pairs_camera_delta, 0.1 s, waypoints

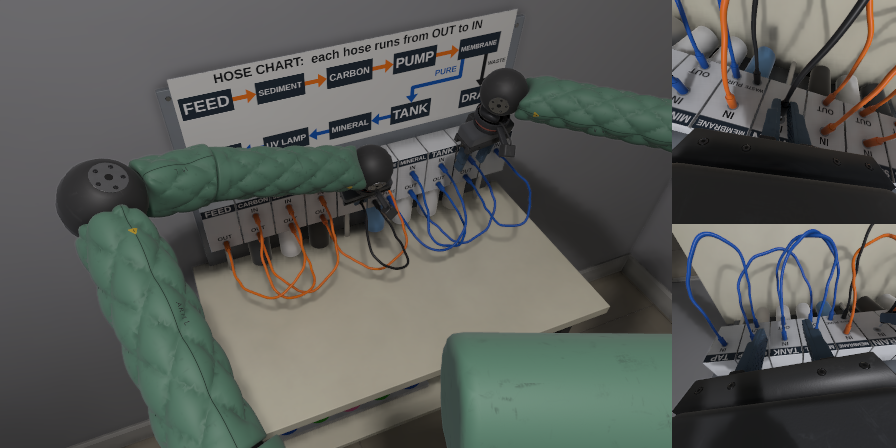R 301 -142 1172, -9 53 84, -88 36 -32, 50. L 56 -60 1228, -6 25 97, -93 34 -15, 11. Camera 1827, -3 -70 -71

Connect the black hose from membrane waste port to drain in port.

R: position x=+0 y=+0 z=+0 | L: position x=-5 y=-7 z=+7 rotation rx=+0.1 ry=+0.1 rz=+0.0 grip=-11
